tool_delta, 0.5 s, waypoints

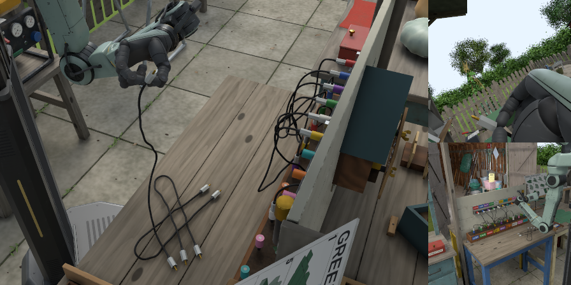R -139 538 751, 18 30 -94, -91 -32 -28, 0, tips 22 43 129, 25 63 131, 8 52 85, -14 49 76. Base. Camera 980, 0 68 74, 100 0 0

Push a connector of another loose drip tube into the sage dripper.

R610531553500500500501t501505498i501496497m500500500r500500499 B500500500
